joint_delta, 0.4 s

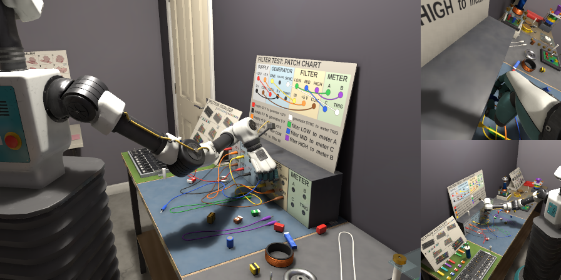R joints 25 43 62 7 -98 130, 382 -671 97, 29 -13 -95, -81 -57 -17, 4, tips 15 33 105, 18 59 108, 7 46 63, -10 43 56, -22 42 51. Torso joints 446. Base. Camera -745 -665 637, 93 18 -32, 18 -98 -3

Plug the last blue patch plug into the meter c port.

R478514554521471494508t502495501i499507500m500499509r500498506l501498506 B500500500
